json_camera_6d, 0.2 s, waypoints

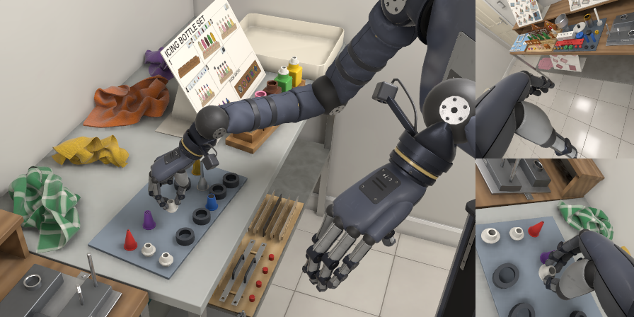R -154 97 1361, 0 79 62, -98 11 -14, 11, tips 15 32 124, 24 59 126, 6 56 125, -10 40 62, -21 39 56. L 144 121 757, 0 79 62, 90 -27 34, 96, tips 15 12 123, 21 -106 124, 4 -106 125, -13 -107 122, -28 -104 102. Camera 997, 0 -79 -62
{"right": {"position": [-0.154, 0.097, 1.361], "rotation": [0.184, 0.608, -0.773, -0.983, 0.114, -0.144], "gripper": 0.011, "thumb": [0.015, 0.032, 0.124], "index": [0.024, 0.059, 0.126], "middle": [0.006, 0.056, 0.125], "ring": [-0.010, 0.040, 0.062], "little": [-0.021, 0.039, 0.056]}, "left": {"position": [0.144, 0.121, 0.757], "rotation": [-0.436, -0.553, 0.710, 0.900, -0.270, 0.342], "gripper": 0.096, "thumb": [0.015, 0.012, 0.123], "index": [0.021, -0.106, 0.124], "middle": [0.004, -0.106, 0.125], "ring": [-0.013, -0.107, 0.122], "little": [-0.028, -0.104, 0.102]}}

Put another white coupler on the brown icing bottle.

{"right": {"position": [-0.132, 0.050, 1.377], "rotation": [0.123, 0.613, -0.780, -0.992, 0.077, -0.097], "gripper": 0.000, "thumb": [0.017, 0.041, 0.122], "index": [0.022, 0.051, 0.123], "middle": [0.006, 0.053, 0.124], "ring": [-0.010, 0.040, 0.059], "little": [-0.020, 0.039, 0.054]}, "left": {"position": [0.145, 0.120, 0.757], "rotation": [-0.437, -0.553, 0.709, 0.899, -0.270, 0.344], "gripper": 0.096, "thumb": [0.015, 0.012, 0.123], "index": [0.021, -0.106, 0.124], "middle": [0.004, -0.106, 0.125], "ring": [-0.013, -0.107, 0.122], "little": [-0.028, -0.104, 0.102]}}
